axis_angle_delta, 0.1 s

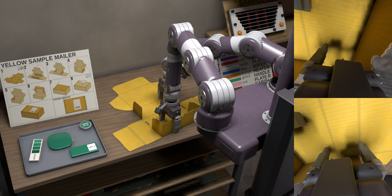R 548 5 874, 0 0 -100, 100 4 0, 94. L 406 98 864, 1 0 -100, -100 -4 -1, 94. Base. Camera -667 990 2050, 65 -46 -60, -56 -83 3

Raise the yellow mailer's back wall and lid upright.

right position: 0.9 -2.2 0.3; rotation: -0.38 0.69 -0.62 0.1
left position: -0.2 0.0 -0.9; rotation: 0.02 1.00 -0.03 2.6; gripper: 9.4
base: 0.0 0.0 0.0
